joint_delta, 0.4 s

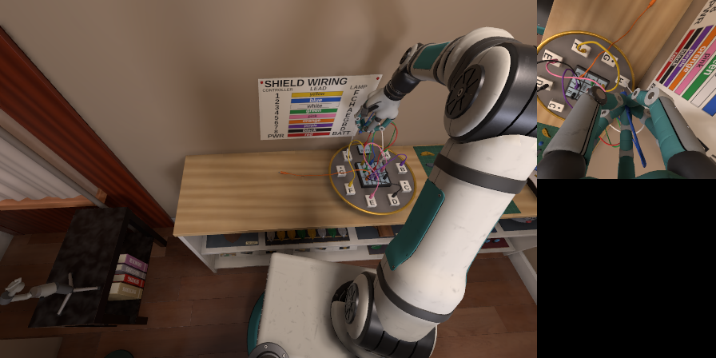R joints 8 27 93 14 58 -7, 638 -29 279, 7 20 -98, 99 -16 4, 6, tips 0 -11 143, 10 -3 142, 6 8 142, -6 8 142, -10 -3 142. Torso joints 732. Base. Camera 11 198 864, 53 9 -85, 16 -99 0

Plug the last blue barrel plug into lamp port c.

R607493501502511133504t500518488i476508481m484479480r516479480l524508481 B500500500
